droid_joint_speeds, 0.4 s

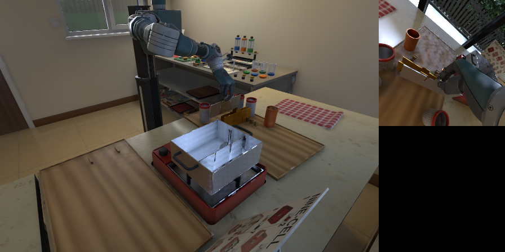R joints 87 35 -108 120 43 -90 115, 489 -71 906, 0 0 -100, 92 -40 0, 0, tips 14 43 124, 24 53 125, 6 54 125, -10 42 56, -22 42 51. Torso joints 713. Base. Camera 831 -929 1277, -47 72 -50, 84 54 -2

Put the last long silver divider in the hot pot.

[0.16, 0.11, 0.15, 0.10, 0.20, -0.08, -0.14, 0.99, 0.000, 0.000, 0.000, 0.000, 0.000, 0.000, 0.000, 0.000, 0.000, 0.000, 0.000, 0.000, 0.000, 0.000, 0.000, 0.000, 0.000, 0.000, 0.000]
